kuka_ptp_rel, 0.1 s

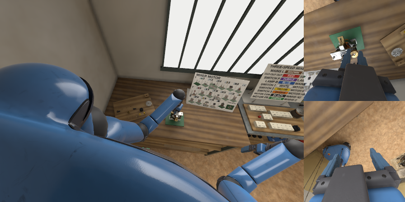R joints 31 15 99 0 -113 -31, 452 -441 202, 0 0 -100, 0 -100 0, 94. L joints -17 15 88 0 -103 -166, 509 86 145, 0 0 -100, 5 100 0, 24. Torso joints 830. Base. Head 30 58. Camera 90 34 922, 46 27 -85, 50 -87 0

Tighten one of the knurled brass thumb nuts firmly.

L: PTP_REL {A1 0.00, A2 -0.02, A3 0.05, A4 0.00, A5 -0.01, A6 0.00}
L: GRIP(38.8)
